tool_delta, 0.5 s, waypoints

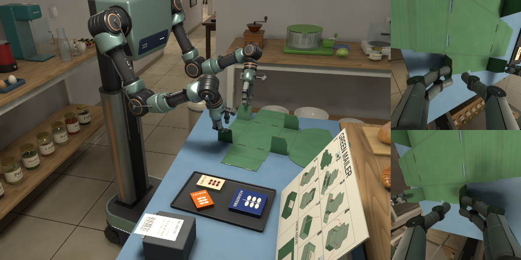R 102 643 1206, 29 86 43, -45 51 -73, 17, tips 0 -19 146, 12 18 147, -12 13 145. L 214 643 1427, -17 86 -48, -31 -51 -80, 17, tips 0 19 146, 12 -19 147, -12 -13 145. Base. Camera 734, -1 48 88, 100 3 0

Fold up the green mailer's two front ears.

R495468550516500501506t500500500i500500500m500513504 L495531549484500500507t500500500i500501500m500484505 B500500500
